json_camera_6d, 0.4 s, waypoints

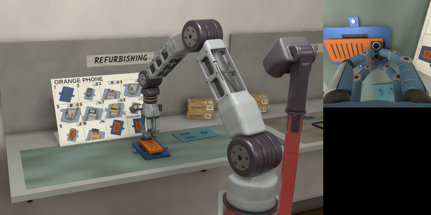R -50 119 1729, -1 96 30, -38 -28 88, 10, tips 18 -13 146, 18 13 146, -18 6 146, -18 -5 146. Base. Camera 661, 1 -96 -29
{"arm": {"position": [-0.050, 0.119, 1.729], "rotation": [-0.923, 0.101, -0.370, -0.383, -0.278, 0.881], "gripper": 0.010, "thumb": [0.018, -0.013, 0.146], "index": [0.018, 0.013, 0.146], "middle": [-0.018, 0.006, 0.146], "ring": [-0.018, -0.005, 0.146]}, "base": [0.000, 0.000, 0.000]}

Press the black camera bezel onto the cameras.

{"arm": {"position": [-0.051, 0.126, 1.731], "rotation": [-0.924, 0.101, -0.370, -0.383, -0.278, 0.881], "gripper": 0.000, "thumb": [0.018, -0.003, 0.142], "index": [0.018, -0.001, 0.140], "middle": [-0.018, -0.009, 0.138], "ring": [-0.018, 0.010, 0.138]}, "base": [0.000, 0.000, 0.000]}
